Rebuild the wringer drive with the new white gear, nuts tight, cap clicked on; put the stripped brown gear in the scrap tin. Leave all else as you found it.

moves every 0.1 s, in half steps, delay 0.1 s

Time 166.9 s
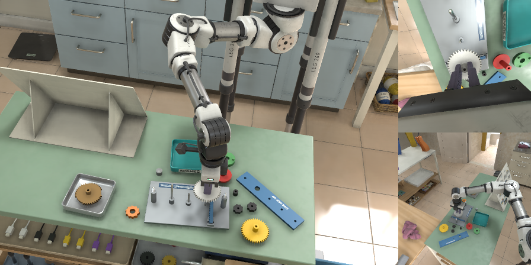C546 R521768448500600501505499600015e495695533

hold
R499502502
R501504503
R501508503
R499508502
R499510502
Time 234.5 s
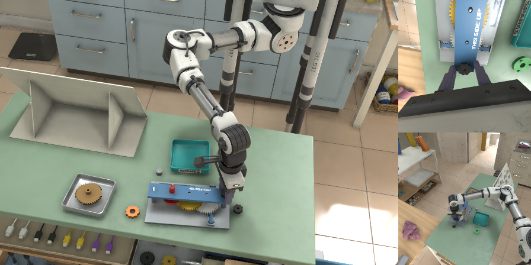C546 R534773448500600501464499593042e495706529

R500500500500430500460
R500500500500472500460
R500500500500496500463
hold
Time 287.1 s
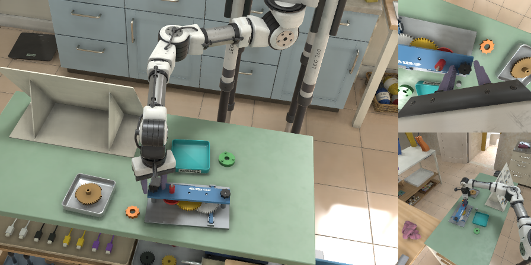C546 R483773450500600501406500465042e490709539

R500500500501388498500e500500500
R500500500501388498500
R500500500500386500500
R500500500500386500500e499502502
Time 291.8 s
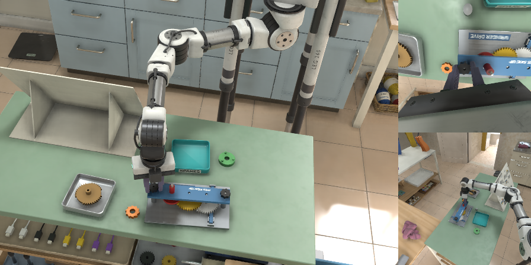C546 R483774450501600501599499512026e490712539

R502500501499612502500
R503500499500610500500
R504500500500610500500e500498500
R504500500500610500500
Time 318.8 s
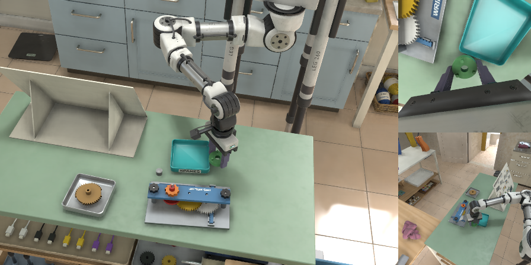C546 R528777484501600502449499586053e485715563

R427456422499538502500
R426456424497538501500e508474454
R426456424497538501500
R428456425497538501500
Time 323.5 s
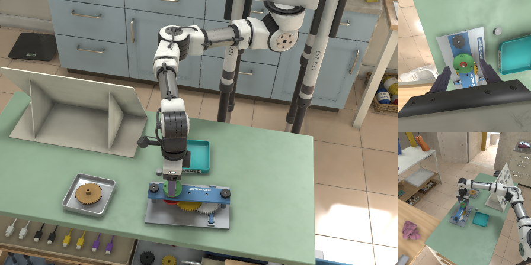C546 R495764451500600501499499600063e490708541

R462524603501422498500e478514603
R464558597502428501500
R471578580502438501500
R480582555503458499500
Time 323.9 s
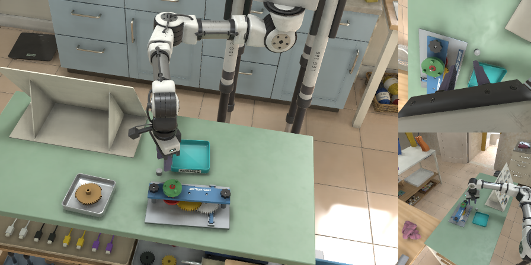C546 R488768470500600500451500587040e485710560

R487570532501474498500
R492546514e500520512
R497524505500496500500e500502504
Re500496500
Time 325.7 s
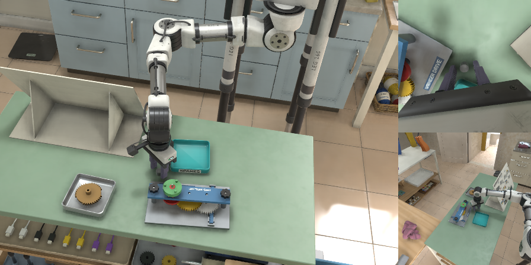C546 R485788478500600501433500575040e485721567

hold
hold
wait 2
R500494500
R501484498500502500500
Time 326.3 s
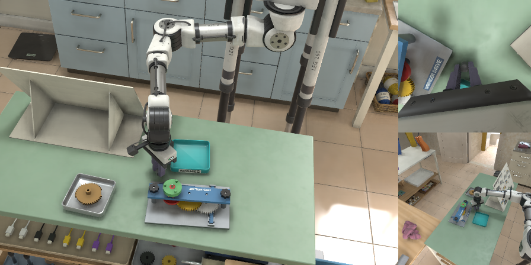C546 R485788478500600501434500575019e485721567

R504460489500510500500
R510438474500520500500
R517424454500534500500e501460454
R523422439500544500500e505454443
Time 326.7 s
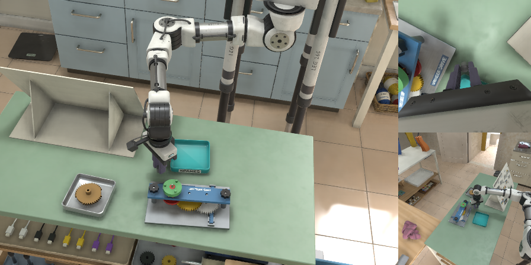C546 R485781476500600501439500579019e485718565

R527422432500552500500
R529424429499554502500
R530432423499558502500
R529448420498560499500
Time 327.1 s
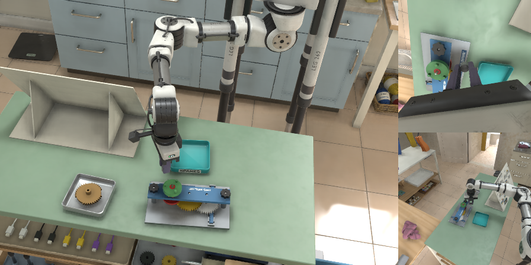C546 R490766463500600501468499595019e487709553

R524478433498550499500e519482437
R516506456500534500500e514498460
R507516479499518502500e506502481
R502514492e501508494
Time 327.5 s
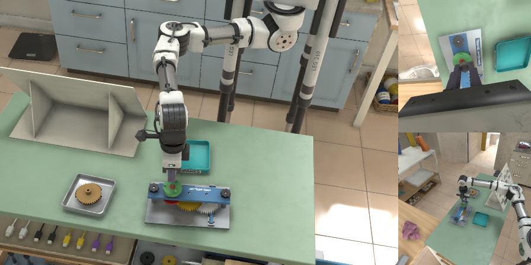C546 R495760450501600501502499600019e491706540

R500508500
hold
hold
hold
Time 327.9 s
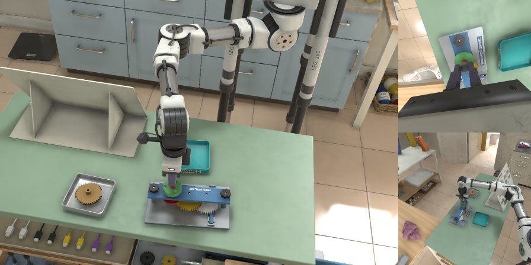C546 R495762449500600501505499600019e491707539

R500502500
R500504500
R500506500
R500508500
R500508500
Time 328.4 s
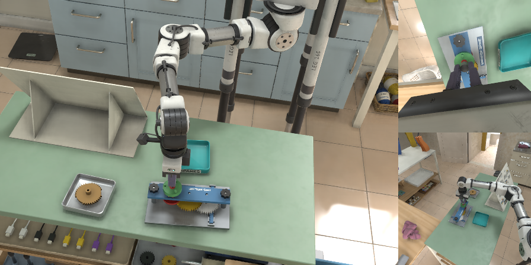C546 R495763449500600501505499600019e491707539

R500508500
R498508499
hold
R500502500
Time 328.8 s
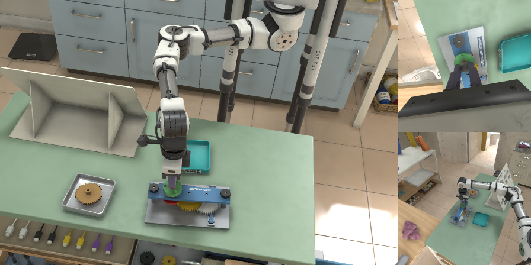C546 R495764449500600501505499600019e490708539

hold
hold
R500508500
R500514500
R499518502
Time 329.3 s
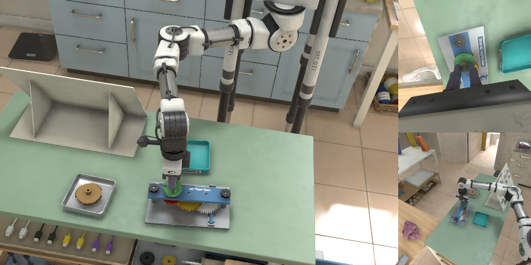C546 R496765449500600500505500600019e490709539

R499514502
R499512502
hold
R499504502
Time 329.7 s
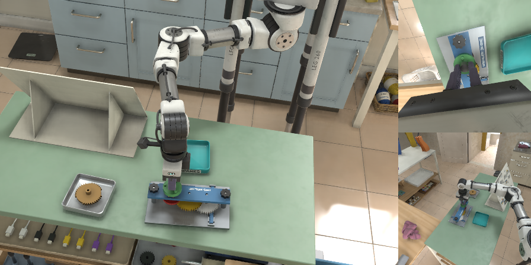C546 R496766449500600500505500600019e490710539

R499498502
R499496502
hold
hold
R500498500
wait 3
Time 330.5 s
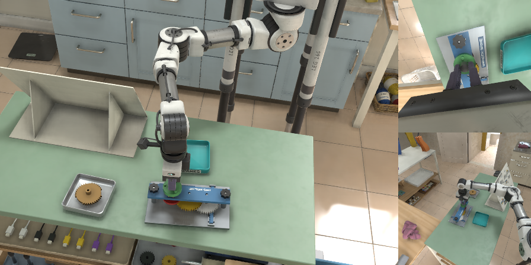C546 R496766449500600501505499600019e490710539

R500500500
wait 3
R500500500500500500515
R500498500
R499496502
hold
hold
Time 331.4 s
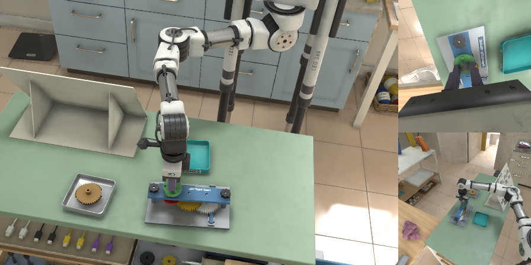C546 R495766449500600501505499600030e491710539

hold
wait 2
R500480500500500500540
R502458501500500500540
R501432510500500500540
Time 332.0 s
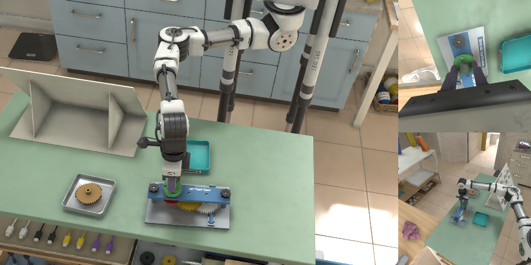C546 R495765449500600501505499600034e491709539

R502418524500500500540e497456521
R503418548500500500540e491456543
R504430569500500500528e487464564
R504444585e485472574
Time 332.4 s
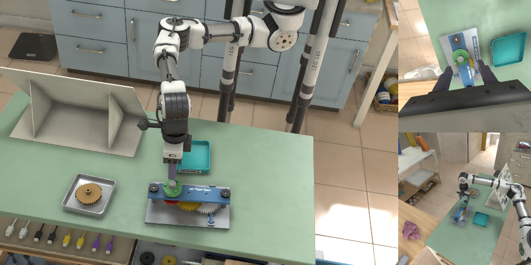C546 R496750454500600501505499600067e490702543

R505452588
R505462576
R505472556e498476552
R503484531e502474529
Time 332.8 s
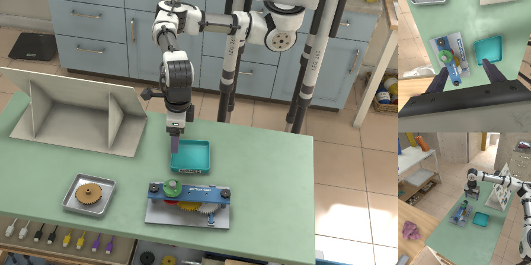C546 R497740470500600500505500600080e487697558

hold
hold
hold
hold
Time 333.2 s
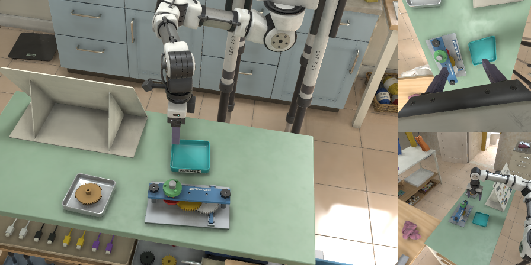C546 R497738474500600501505499600080e487694562

hold
hold
hold
hold
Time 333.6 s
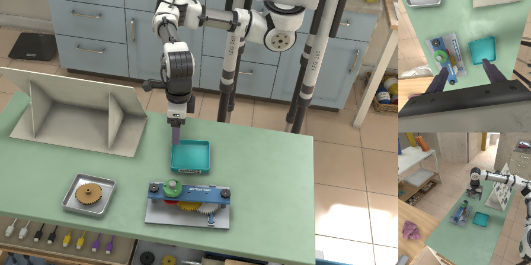C546 R497738474500600501505499600080e487694562

hold
hold
hold
hold
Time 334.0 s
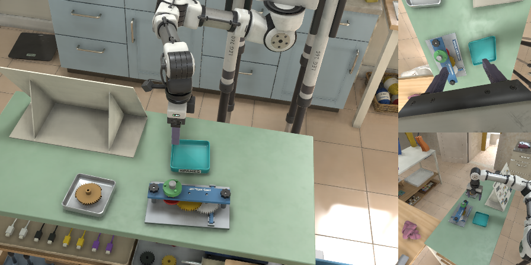C546 R497738474500600501505499600080e487694562

done
